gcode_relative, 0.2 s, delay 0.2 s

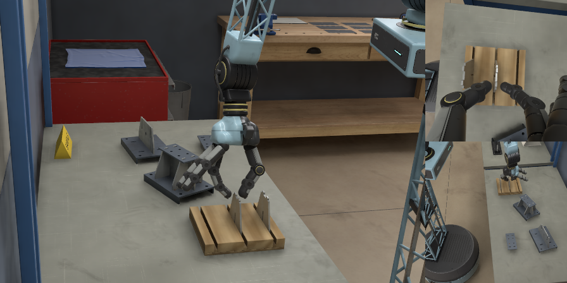R 555 288 106, -5 35 -93, 97 24 4, 17, tips 0 -21 175, 30 125 157, 0 19 178, -30 125 157. Camera 634 1541 722, -1 -93 -37, -100 -1 5

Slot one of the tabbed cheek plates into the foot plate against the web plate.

G91 G1 X0.2 Y0.2 Z-13.5 A0.0 B0.2 C0.1 S5.3
M100 (thumb) 0.0 2.3 0.0
M100 (middle) 0.0 -3.3 0.0
